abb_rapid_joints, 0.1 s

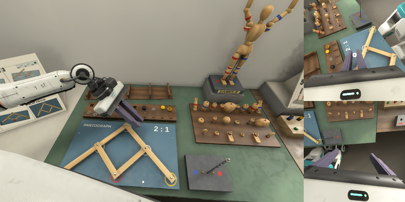R joints 101 85 -70 132 -67 112 -128, 280 -342 300, 0 0 -100, 0 -100 0, 128. L joints 46 64 -57 115 -79 64 -54, 384 147 121, -2 -64 -77, -100 5 -1, 16. Torso joints 339. Base. Head 16 50. Camera 144 21 564, 62 18 -76, 28 -96 0
T_ROB_R: MoveAbsJ [101.0,84.5,-69.8,131.9,-67.2,111.9,-128.0], vmax, fine, tool0;
T_ROB_R: g_MoveTo 128.0;
T_ROB_L: MoveAbsJ [45.7,63.9,-57.0,114.9,-78.7,64.4,-54.5], vmax, fine, tool0;
T_ROB_L: g_MoveTo 16.5;
Set_torso [339.1];
Set_base [0.0,0.0,0.0];
Set_head [16.1,49.8];

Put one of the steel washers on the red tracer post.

T_ROB_R: MoveAbsJ [101.0,84.5,-69.8,131.9,-67.2,111.9,-127.9], vmax, fine, tool0;
T_ROB_L: MoveAbsJ [41.7,70.3,-56.2,122.2,-75.7,62.9,-58.6], vmax, fine, tool0;
T_ROB_L: g_MoveTo 0.0;
Set_base [-0.1,0.0,0.0];
